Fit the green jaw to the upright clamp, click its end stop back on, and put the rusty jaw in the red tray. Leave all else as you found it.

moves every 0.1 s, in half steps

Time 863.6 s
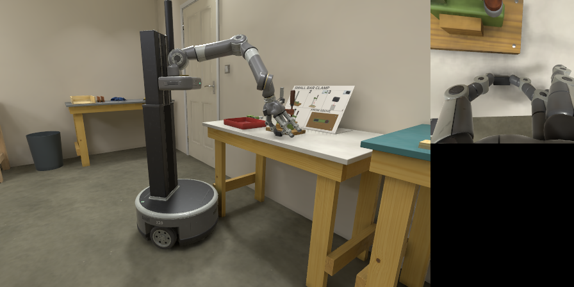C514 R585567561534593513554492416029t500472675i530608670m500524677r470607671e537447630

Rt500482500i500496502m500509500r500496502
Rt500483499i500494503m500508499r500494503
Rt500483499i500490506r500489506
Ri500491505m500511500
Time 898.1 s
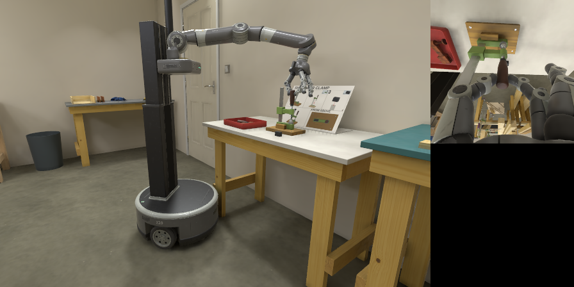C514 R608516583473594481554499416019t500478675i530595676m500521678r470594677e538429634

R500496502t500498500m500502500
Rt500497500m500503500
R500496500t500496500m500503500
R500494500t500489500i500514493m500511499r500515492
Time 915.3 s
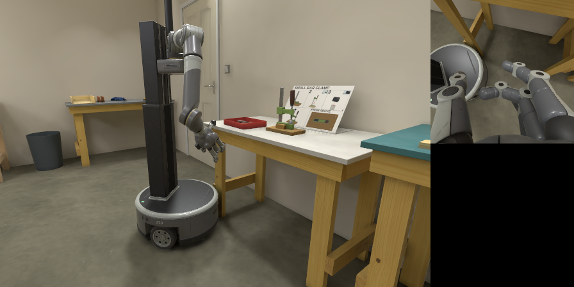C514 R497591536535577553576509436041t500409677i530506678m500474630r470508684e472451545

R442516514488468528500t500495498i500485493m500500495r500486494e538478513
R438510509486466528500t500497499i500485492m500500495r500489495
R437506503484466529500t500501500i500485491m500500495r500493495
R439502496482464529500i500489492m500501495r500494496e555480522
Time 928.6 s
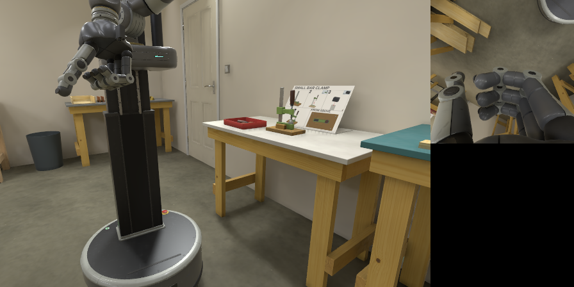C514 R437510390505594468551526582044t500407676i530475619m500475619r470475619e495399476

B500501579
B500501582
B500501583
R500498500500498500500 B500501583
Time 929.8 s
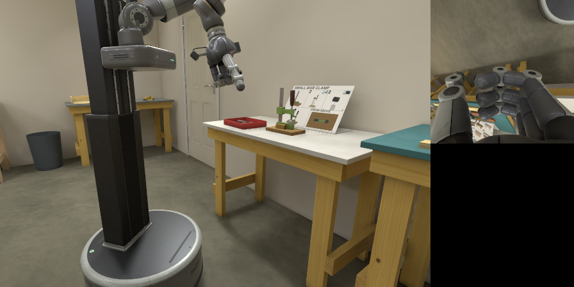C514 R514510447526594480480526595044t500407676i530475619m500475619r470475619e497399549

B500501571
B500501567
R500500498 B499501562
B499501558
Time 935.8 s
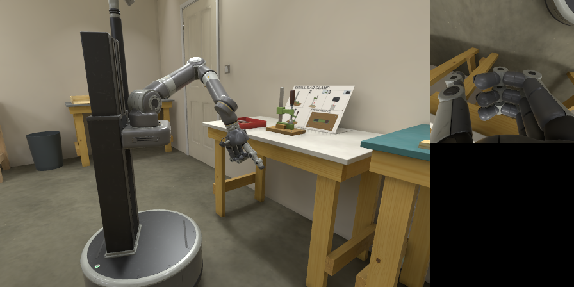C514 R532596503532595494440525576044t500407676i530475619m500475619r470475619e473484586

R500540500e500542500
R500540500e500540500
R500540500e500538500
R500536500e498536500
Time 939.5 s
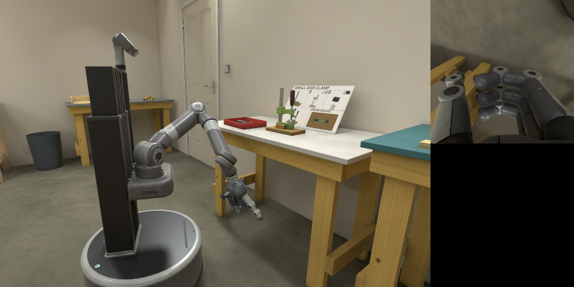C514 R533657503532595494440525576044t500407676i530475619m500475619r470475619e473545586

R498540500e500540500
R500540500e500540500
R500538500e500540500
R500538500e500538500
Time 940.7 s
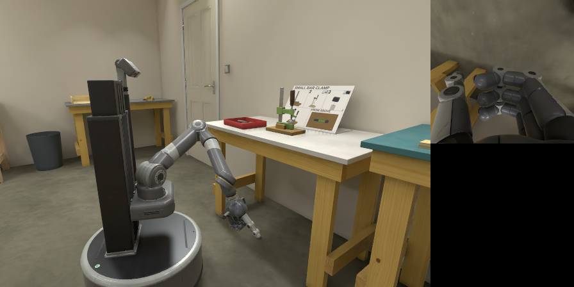C514 R532684503532595494440525576044t500407676i530475619m500475619r470475619e473571586

R500540500e500540500
R500538500e500538500
R500538500e500538500
R500538500e500538500
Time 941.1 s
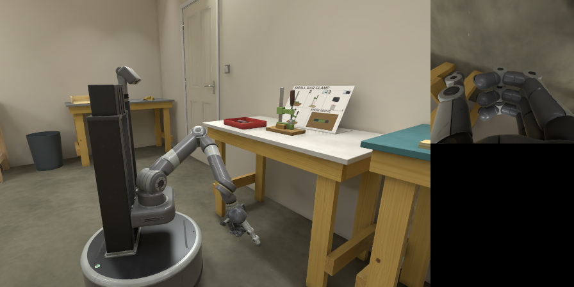C514 R532692503532595494440525576044t500407676i530475619m500475619r470475619e473580586

R500538500e500538500
R500536500e500538500
R498536500e500538500
R498538500e500538500
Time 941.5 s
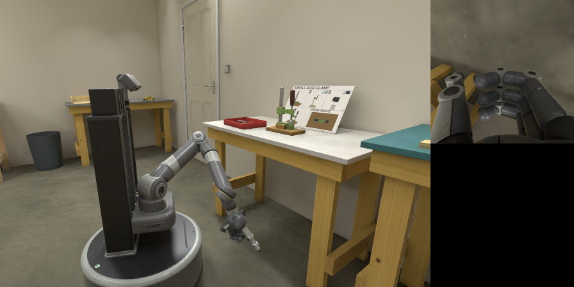C514 R532701503532595494440525576044t500407676i530475619m500475619r470475619e473589586

R500538500e500538500
R500534500e498536500
R500528500e494532499
R500522500e494526499
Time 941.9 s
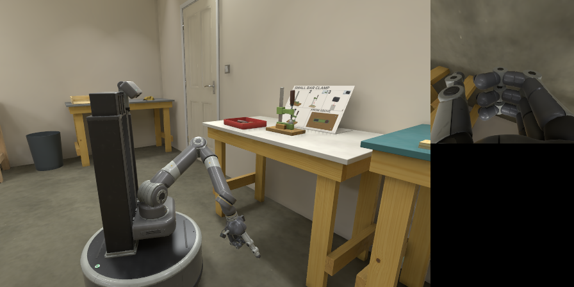C514 R532708503532595494440525576044t500407676i530475619m500475619r470475619e473596586

R500514500e498518500
R500508500
hold
hold
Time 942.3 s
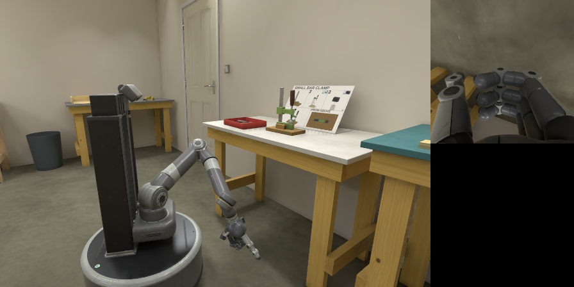C514 R532710503532595494440525576044t500407676i530475619m500475619r470475619e472599586

hold
R500504500
R500516500e500516500
R500532500e500534500
R500546500e502544500
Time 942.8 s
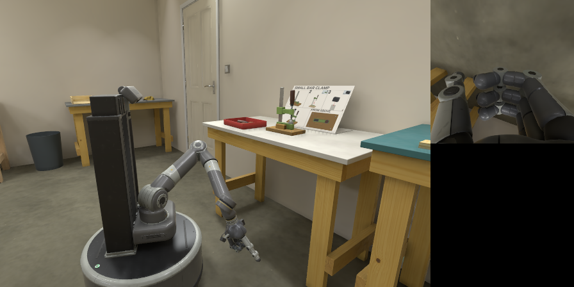C514 R532714503532595494440525576044t500407676i530475619m500475619r470475619e473603586

R500550500e504544499
R500546500e504542499
R500538500e500538500
R500524500e494532501
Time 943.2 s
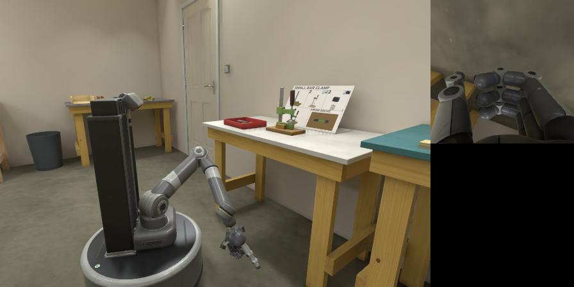C514 R532724503532595494440525576044t500407676i530475619m500475619r470475619e473612586

Re494518499
hold
hold
hold
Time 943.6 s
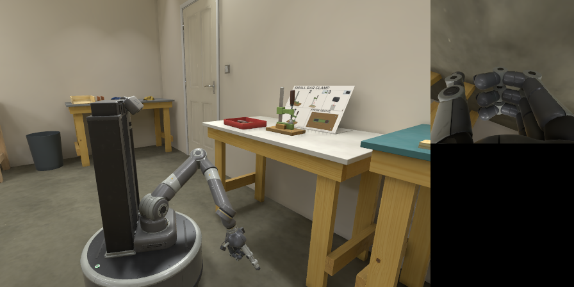C514 R532725503532595494440525576044t500407676i530475619m500475619r470475619e472614586

hold
R511508520
R522514545
R532520569500498500500
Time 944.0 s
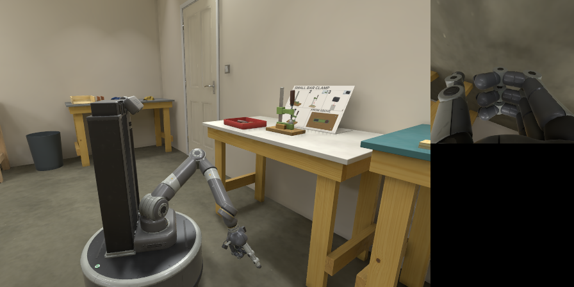C514 R536727510532595494440525576044t500407676i530475619m500475619r470475619e470615588

R541526589
R549530602500498500500e465528538
R552532607e467534537
R552532607500496500500e472530530
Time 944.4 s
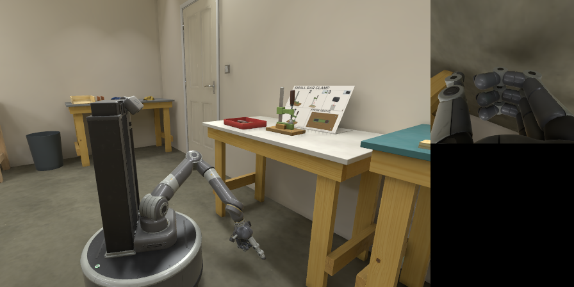C514 R545733529532595494439525575044t500407676i530475619m500475619r470475619e463620596

R552532607e479530525
R551532609500498498500e482532523
R549532609500498498500e486534520
R552530607500498498500e493538517
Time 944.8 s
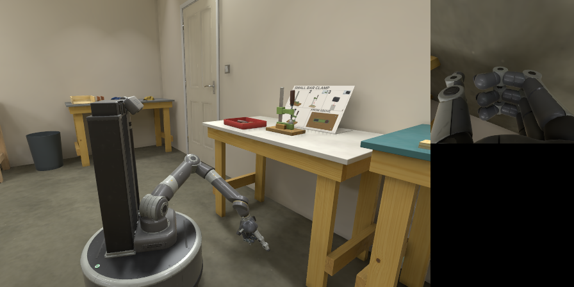C514 R558741556532595494438525574044t500407676i530475619m500475619r470475619e459627601

R550530605500496500500e499544514
R544528595
R538524582502498498500
R530516560
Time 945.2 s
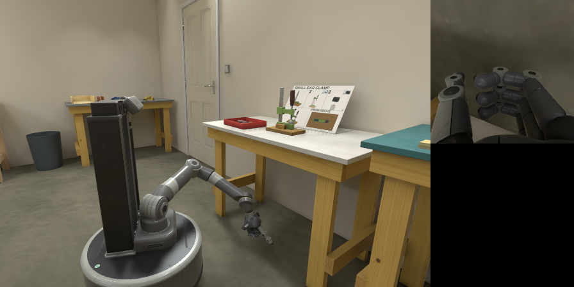C514 R567747576532595495437525573044t500407676i530475619m500475619r470475619e460636603

R521510540
R511504520
R503502507
R500500500
R500500500500498500500
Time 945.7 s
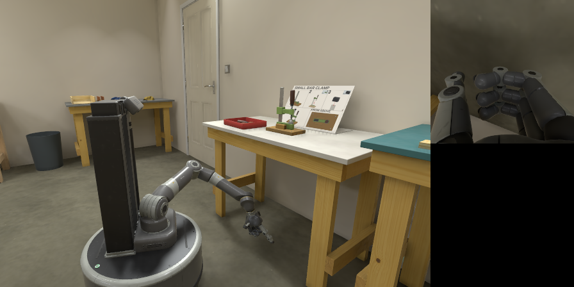C514 R569748580532595495437525573044t500407676i530475619m500475619r470475619e461638603

hold
B505500500
B513500500
B522500500
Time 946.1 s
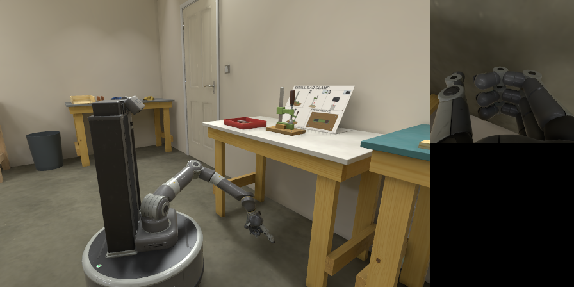C514 R571748580532595496436525573044t500407676i530475619m500475619r470475619e463638604

B531500500
B540500499
B547500499
B553500499
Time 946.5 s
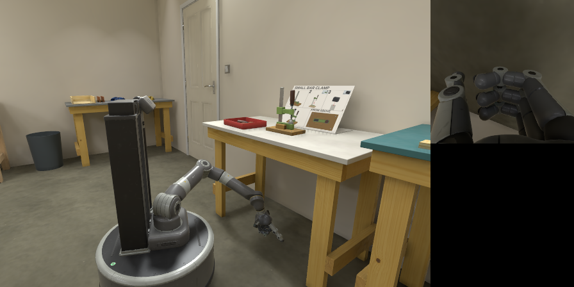C514 R588748583532594496436525573044t500407676i530475619m500475619r470475619e479638607

B558500500
B563500500
B566500500
B568500500
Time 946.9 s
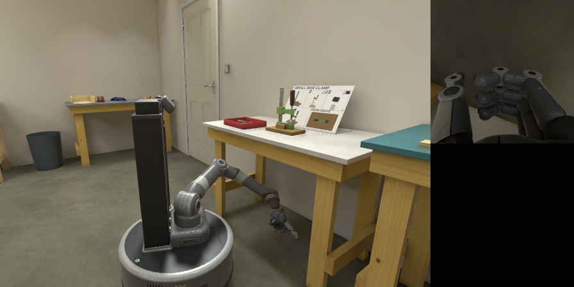C514 R615748588532595496436525573044t500407676i530475619m500475619r470475619e506638612

B568500500
B567500500
B565500500
B562500500
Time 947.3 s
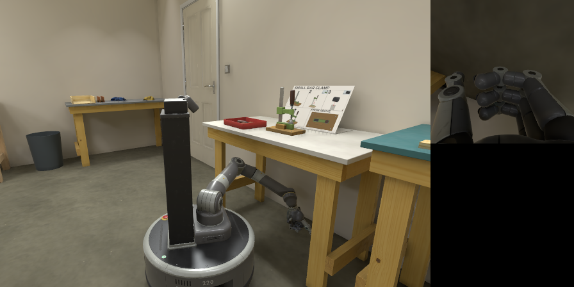C514 R640748593532595496436525573044t500407676i530475619m500475619r470475619e535638617

B558500500
B552500500
B545500500
B538500500
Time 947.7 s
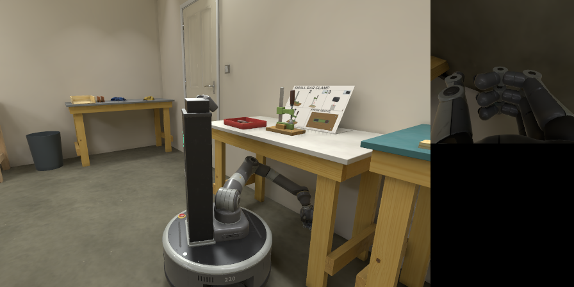C514 R664748597532595495436525573044t500407676i530475619m500475619r470475619e558638621

B529500500
B520500499
B511500500
hold
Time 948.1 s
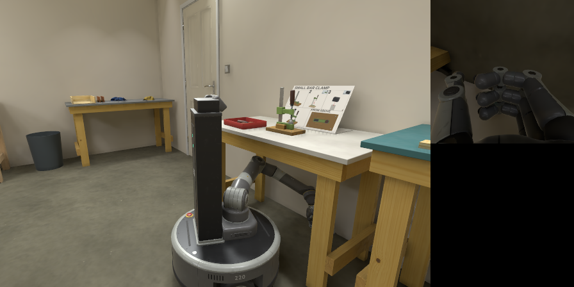C514 R676748599532595495436525573044t500407676i530475619m500475619r470475619e568638623

hold
hold
hold
R520506500496498501500
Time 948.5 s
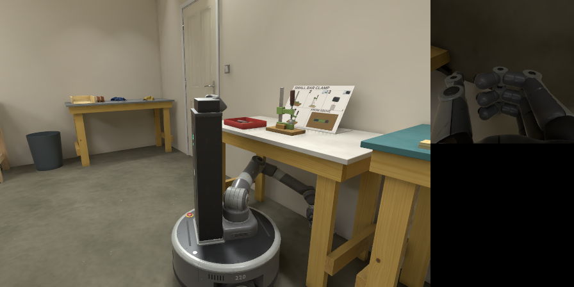C514 R676748599532595495436525573044t500407676i530475619m500475619r470475619e568638623

R541512499491496504500
R551516497489496506500
R557516498489496504500
R559516499489496504500
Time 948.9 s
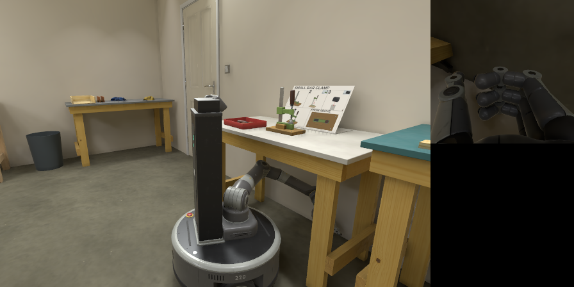C514 R687751599529595489433528569044t500407676i530475619m500475619r470475619e577646619

R557516498489494504500
R554516494489494502500
R549516487491496503500
R544514480494498501500
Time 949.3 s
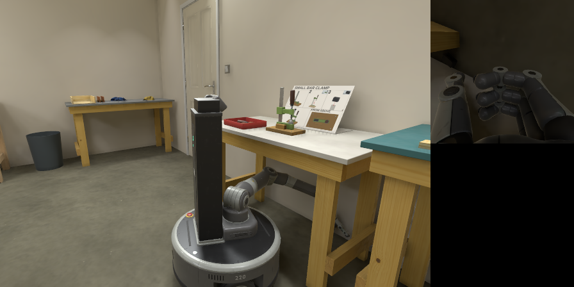C514 R697754597527595483430531564044t500407676i530475619m500475619r470475619e588656612

R539514475496498501500
R533512474
R528510470
R524510470
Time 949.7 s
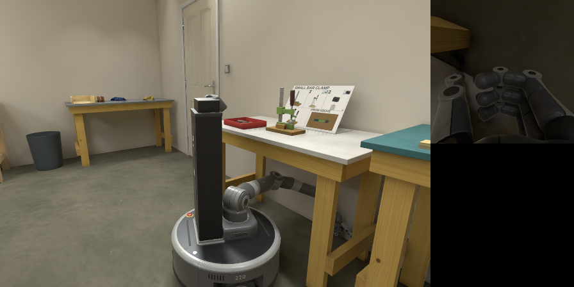C514 R706757591525595480429532562044t500407676i530475619m500475619r470475619e595660605

R522510469
R522508469
R520508469
R520508469
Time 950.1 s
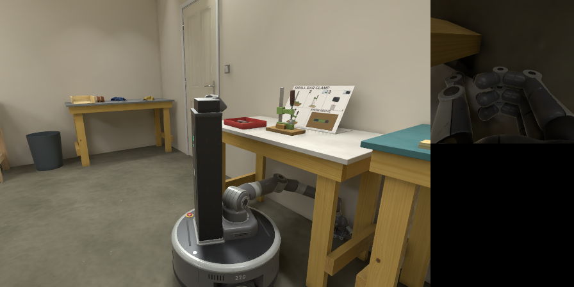C514 R711759584525595480429532562044t500407676i530475619m500475619r470475619e600662600

R517508475
R509504483
hold
hold
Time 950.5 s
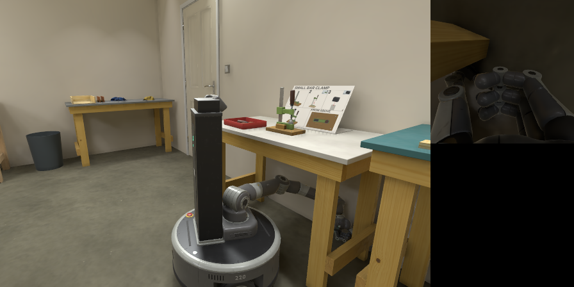C514 R713760580526595480429532562044t500407676i530475619m500475619r470475619e602663597

hold
R502502500
R502504500
R500504498
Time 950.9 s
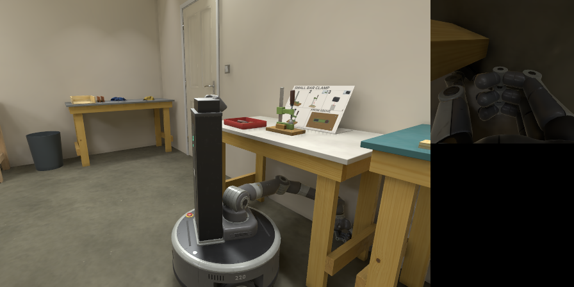C514 R713761580526595480429532562044t500407676i530475619m500475619r470475619e602663596

R500504498
R502506498
hold
R500504498
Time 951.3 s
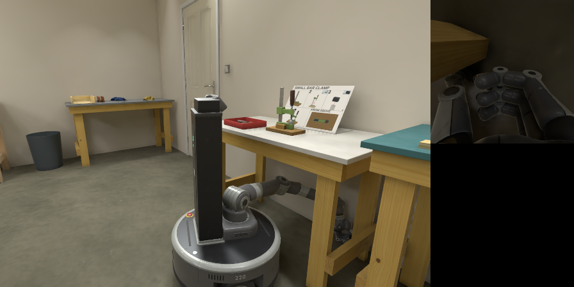C514 R714762580526595480429532563044t500407676i530475619m500475619r470475619e602664596

R500504500
R500506500
R502504500
R500502500
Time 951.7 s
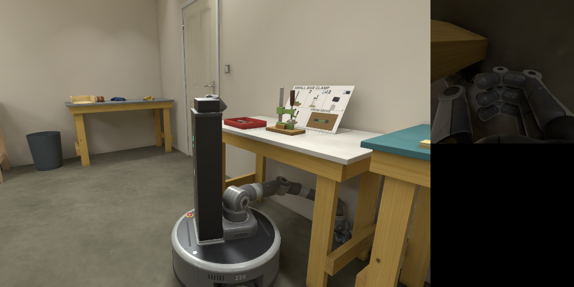C514 R714763580526595480429532562044t500407676i530475619m500475619r470475619e603665595

R497500504
R495502507t500499499
R492504511
R490506512
